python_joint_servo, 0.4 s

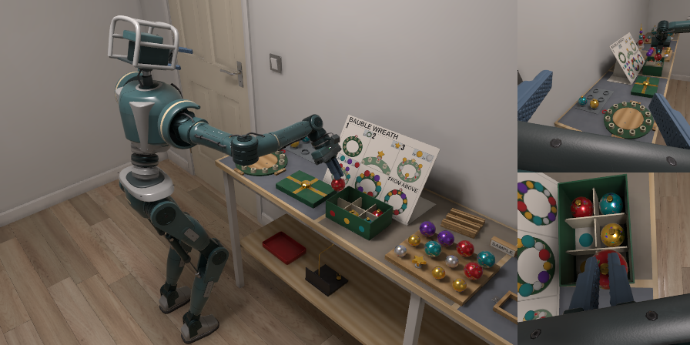R joints 103 84 -105 90 -122 84 85, 431 -634 1003, 13 -54 -83, -97 -24 0, 12. L joints 15 45 44 132 -62 80 -30, 323 264 1254, 51 -86 -7, -83 -46 -32, 110. Torso joints 408. Base. Camera -605 -1640 1915, 48 70 -53, 80 -59 -6
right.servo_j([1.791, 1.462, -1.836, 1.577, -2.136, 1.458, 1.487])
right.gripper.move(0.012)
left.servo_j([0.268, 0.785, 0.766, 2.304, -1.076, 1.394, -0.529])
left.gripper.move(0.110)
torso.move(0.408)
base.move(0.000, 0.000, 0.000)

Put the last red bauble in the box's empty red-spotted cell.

right.servo_j([1.739, 1.464, -1.856, 1.551, -2.145, 1.398, 1.526])
right.gripper.move(0.009)
